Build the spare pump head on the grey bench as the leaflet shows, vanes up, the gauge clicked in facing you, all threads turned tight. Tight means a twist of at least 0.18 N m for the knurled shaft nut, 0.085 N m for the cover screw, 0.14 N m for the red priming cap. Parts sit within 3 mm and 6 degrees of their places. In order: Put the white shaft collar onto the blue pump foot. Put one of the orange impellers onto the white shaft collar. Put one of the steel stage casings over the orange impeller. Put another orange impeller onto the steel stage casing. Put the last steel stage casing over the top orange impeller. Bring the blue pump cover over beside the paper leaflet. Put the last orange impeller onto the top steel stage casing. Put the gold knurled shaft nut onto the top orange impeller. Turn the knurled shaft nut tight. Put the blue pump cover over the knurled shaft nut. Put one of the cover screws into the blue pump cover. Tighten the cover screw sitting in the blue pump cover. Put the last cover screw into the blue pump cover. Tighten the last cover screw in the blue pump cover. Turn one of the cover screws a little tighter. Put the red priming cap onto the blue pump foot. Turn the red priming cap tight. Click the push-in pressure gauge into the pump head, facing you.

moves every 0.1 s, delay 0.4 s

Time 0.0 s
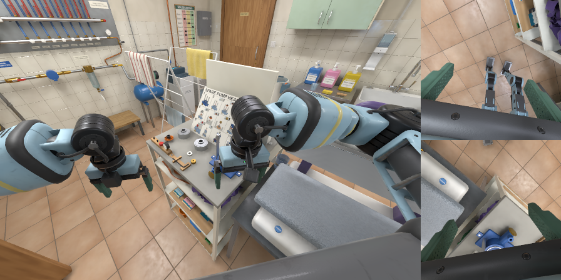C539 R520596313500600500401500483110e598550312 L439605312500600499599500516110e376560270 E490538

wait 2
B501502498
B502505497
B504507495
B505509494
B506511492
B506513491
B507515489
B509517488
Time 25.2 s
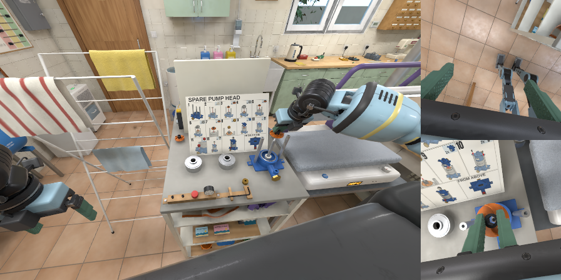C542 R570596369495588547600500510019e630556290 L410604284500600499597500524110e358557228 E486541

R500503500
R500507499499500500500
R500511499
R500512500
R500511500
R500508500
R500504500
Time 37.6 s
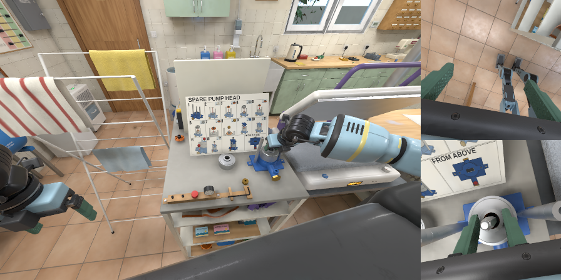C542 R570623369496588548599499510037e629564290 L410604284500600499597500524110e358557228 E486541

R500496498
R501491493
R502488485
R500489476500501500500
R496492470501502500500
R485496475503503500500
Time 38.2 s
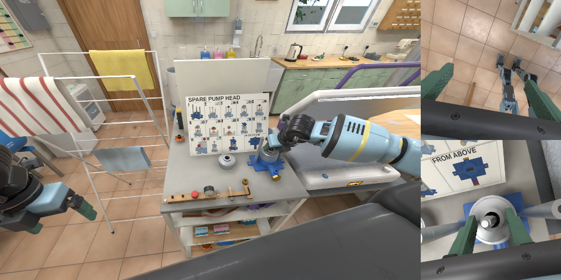C542 R570622368496588548599499510044e630563289 L410604284500600499597500524110e358557228 E486541

R471499488505505499500
R458502500506507499496e475513532
R448504509508508499500e463517542
R444503514509509500500e453520544
R443504514509509500500e447522541
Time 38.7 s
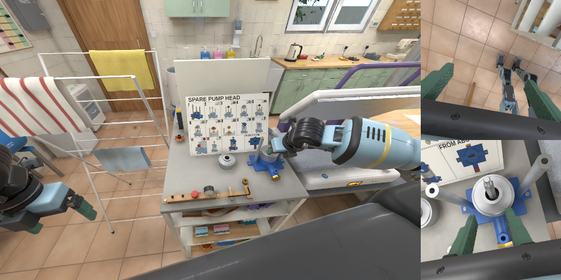C542 R566617356498586551600499506044e631563288 L410604284500600500597500524110e358557228 E486541

R445504513509508500500e444521535
R447505512509508500500e444519529
R452505511507506500500
R459506510505504500500
R470507507
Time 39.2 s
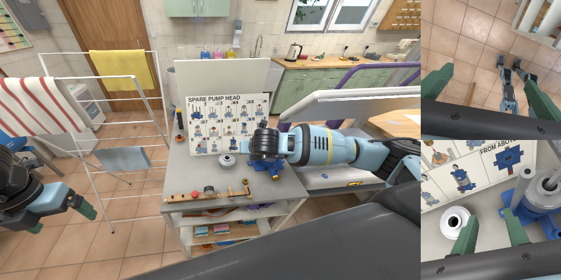C542 R537619362508577563600498490040e606573310 L410604284500600499597500524110e358557228 E486541

R482506504501501501500
R492503502
R497501500
R499500500
hold
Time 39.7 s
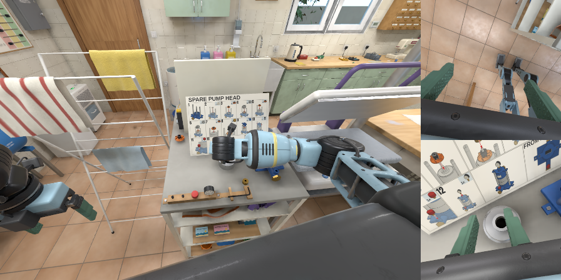C542 R515622366513571569598500481040e585579317 L410604284500600499597500524110e359557228 E486541

hold
B501501501
B502506502
B504512504
B507518507
B509524510
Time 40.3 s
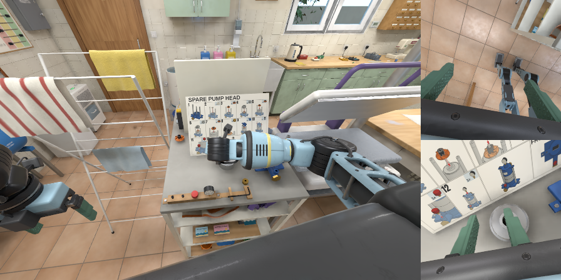C542 R514623367513571569598500481040e584580317 L410604284500600499597500524110e358557228 E486541

B510529511
B511532512
B512533513
B513534514
B513534513
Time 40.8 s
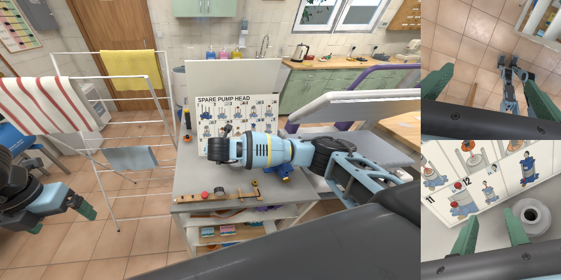C542 R514623367513571569598500481040e586580317 L410604284500600499597500524110e360557228 E486541

B512533513
B511531512
B510527510
B508522508
B506517507
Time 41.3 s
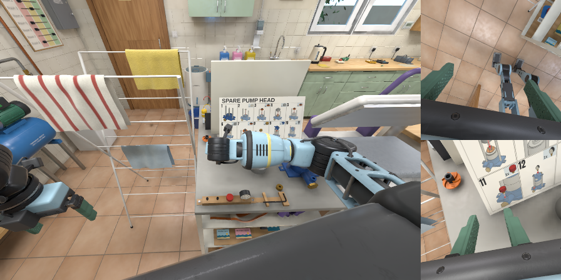C542 R514623367513571569598500481040e584580317 L410604284500600499597500524110e359557228 E486541

B504511505
hold
hold
hold
hold
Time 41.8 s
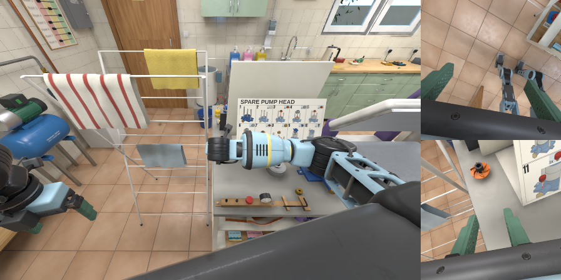C542 R514623367513571569598500481040e585580317 L410604284500600499597500524110e359557228 E486541

hold
hold
hold
hold
R501502506
